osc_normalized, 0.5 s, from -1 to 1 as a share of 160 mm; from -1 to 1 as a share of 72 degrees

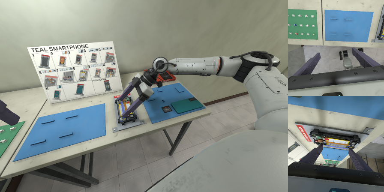R 476 -102 51, 12 70 -71, -98 18 0, 103. L 418 249 208, 0 0 -100, 0 -100 0, 128. Head -28 42. Camera 143 -40 407, 65 -35 -67, -48 -88 0

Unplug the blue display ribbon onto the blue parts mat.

[-0.015, -0.041, 0.077, 0.000, 0.000, 0.000, -0.57, 0.000, 0.000, 0.000, 0.000, 0.000, 0.000, -1.00, 0.000, 0.000]
